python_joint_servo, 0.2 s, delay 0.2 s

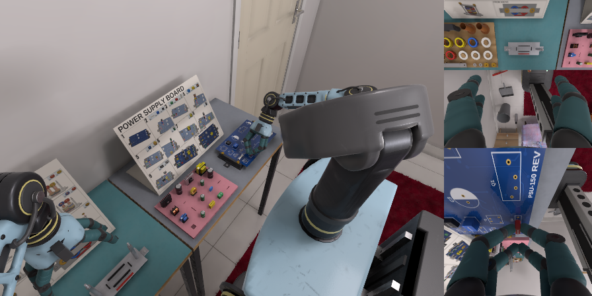R joints 65 89 -89 94 -52 68 -11, 383 -376 60, 0 60 -80, -100 -1 0, 4, tips 18 -10 130, 19 10 131, -19 6 130, -19 -5 130. L joints 126 69 -98 116 -67 107 -41, 383 281 319, 0 0 -100, 0 -100 0, 112, tips 19 66 131, 19 -66 131, -19 -66 131, -19 66 131. Torso joints 678. Base. Camera 70 247 814, 41 -55 -73, -79 -61 2
right.servo_j([1.138, 1.549, -1.545, 1.643, -0.909, 1.191, -0.186])
right.gripper.move(0.004)
right.move_thumb(0.018, -0.010, 0.130)
right.move_index(0.019, 0.010, 0.131)
right.move_middle(-0.019, 0.006, 0.130)
right.move_ring(-0.019, -0.005, 0.130)
left.servo_j([2.199, 1.204, -1.719, 2.017, -1.170, 1.865, -0.714])
left.gripper.move(0.112)
left.move_thumb(0.019, 0.066, 0.131)
left.move_index(0.019, -0.066, 0.131)
left.move_middle(-0.019, -0.066, 0.131)
left.move_ring(-0.019, 0.066, 0.131)
torso.move(0.678)
base.move(0.000, 0.000, 0.000)

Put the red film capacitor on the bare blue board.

right.servo_j([1.133, 1.543, -1.546, 1.634, -0.907, 1.189, -0.192])
right.gripper.move(0.000)
right.move_thumb(0.018, 0.000, 0.126)
right.move_index(0.019, -0.007, 0.123)
right.move_middle(-0.019, -0.008, 0.123)
right.move_ring(-0.019, 0.009, 0.123)
left.servo_j([2.198, 1.201, -1.719, 2.014, -1.170, 1.864, -0.714])
